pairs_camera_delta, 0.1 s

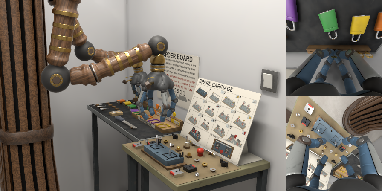R 58 78 1489, 0 97 23, -38 -21 90, 78, tips 0 -49 179, 49 0 179, 0 48 179, -48 0 179. L 3 16 2331, 18 93 31, -94 7 33, 3, tips 0 11 178, 11 1 178, 0 -12 178, -11 -1 179. Base. Camera 598, 0 -97 -23

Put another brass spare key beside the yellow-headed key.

R: position x=+0 y=+0 z=+0 grip=+1 thumb thumb_x=+0 thumb_y=+0 thumb_z=+0 index index_x=+0 index_y=+0 index_z=+0 middle middle_x=+0 middle_y=+0 middle_z=+0 ring ring_x=+0 ring_y=+0 ring_z=+0 | L: position x=+1 y=-2 z=-1 rotation rx=+0.0 ry=+0.1 rz=-0.1 grip=-3 thumb thumb_x=+0 thumb_y=-13 thumb_z=-8 index index_x=-20 index_y=-1 index_z=-13 middle middle_x=+0 middle_y=+20 middle_z=-14 ring ring_x=+22 ring_y=+1 ring_z=-14 | base forward=+0 left=+0 turn_left=+0.0
